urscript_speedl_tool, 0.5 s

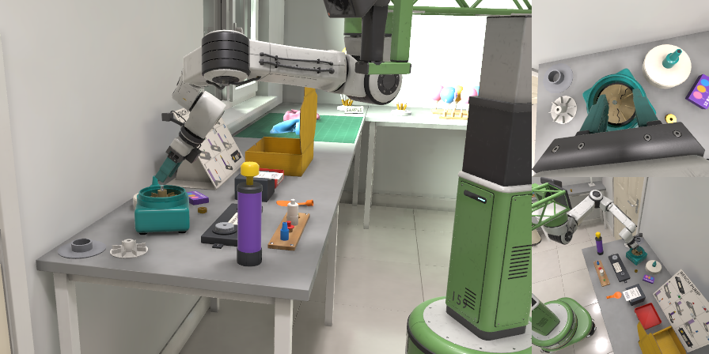R -272 388 1482, -56 81 14, 22 -2 98, 44. Base. Camera 537, 0 26 97, 100 -1 0

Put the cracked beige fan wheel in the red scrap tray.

speedl(in_tool([0.004, -0.024, 0.008, -0.02, 0.07, 0.08]), a=5)
rq_move(135)
set_base([0.000, 0.000, 0.000])
